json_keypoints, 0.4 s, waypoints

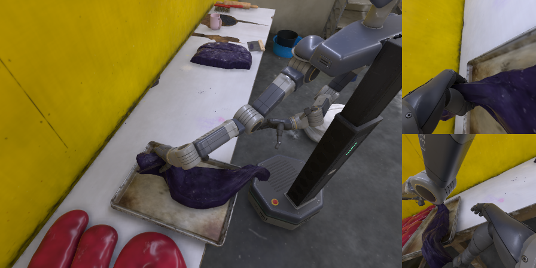R 5 402 121, -30 85 -44, 93 36 7, 96, tips 16 -20 118, 21 114 120, 4 114 121, -13 115 117, -28 112 97. L 89 843 98, 9 47 -88, -99 12 -3, 18, tips 10 -27 125, 21 -59 127, 4 -60 128, -13 -69 123, -28 -83 110. Camera -431 916 872, 59 -29 -76, -45 -90 -1
{"right": {"points": [40.5, 299.8, 172.9, -49.0, 381.0, 116.7, 59.0, 422.7, 124.7], "thumb": [15.5, -20.2, 118.5], "index": [21.0, 114.0, 119.6], "middle": [3.9, 114.3, 120.8], "ring": [-12.6, 115.0, 117.2], "little": [-28.3, 111.8, 96.9]}, "left": {"points": [78.4, 786.6, 203.0, 69.9, 845.5, 97.1, 107.4, 840.8, 98.2], "thumb": [9.7, -26.6, 124.6], "index": [20.9, -58.9, 126.8], "middle": [4.0, -60.0, 128.2], "ring": [-12.6, -68.8, 123.3], "little": [-27.6, -83.4, 109.9]}}

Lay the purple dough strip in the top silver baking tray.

{"right": {"points": [132.9, 278.7, 180.3, 33.2, 343.2, 120.0, 133.1, 401.5, 128.4], "thumb": [15.5, -20.8, 118.3], "middle": [3.6, 114.5, 120.4], "ring": [-12.6, 114.7, 117.4], "little": [-28.1, 112.1, 97.3]}, "left": {"points": [73.9, 780.1, 198.5, 29.8, 842.5, 90.7, 139.3, 829.7, 95.0], "thumb": [15.9, 7.3, 123.4], "index": [21.2, -97.6, 125.3], "middle": [4.1, -97.3, 125.0], "ring": [-12.6, -97.4, 121.2], "little": [-27.7, -98.6, 105.5]}}
